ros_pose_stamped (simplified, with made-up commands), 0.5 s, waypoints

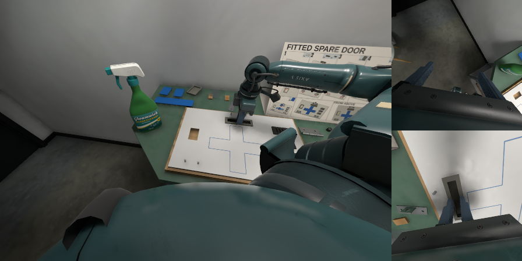R 335 -400 33, 0 0 -100, -76 65 0, 17. L 394 303 310, 46 7 -88, 14 -99 -1, 105. Base. Head -31 49. Camera 93 -38 418, 56 -34 -76, -52 -86 0
right_pose: {position: {x: 0.3349, y: -0.4001, z: 0.0330}, orientation: {x: 0.416, y: -0.909, z: 0.002, w: 0.001}}
right_gripper: {position: 0.0167}
left_pose: {position: {x: 0.3942, y: 0.3034, z: 0.3097}, orientation: {x: -0.968, y: -0.066, z: -0.241, w: 0.019}}
left_gripper: {position: 0.1048}
base: {forward: 0.0000, left: 0.0000, turn_left: 0.000}
head: {pan: -0.544, tilt: 0.863}

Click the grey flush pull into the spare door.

right_pose: {position: {x: 0.3349, y: -0.4001, z: 0.0480}, orientation: {x: 0.415, y: -0.910, z: -0.001, w: 0.005}}
right_gripper: {position: 0.0567}
left_pose: {position: {x: 0.3969, y: 0.3014, z: 0.3099}, orientation: {x: -0.968, y: -0.066, z: -0.239, w: 0.020}}
base: {forward: 0.0000, left: 0.0001, turn_left: 0.000}
head: {pan: -0.540, tilt: 0.863}
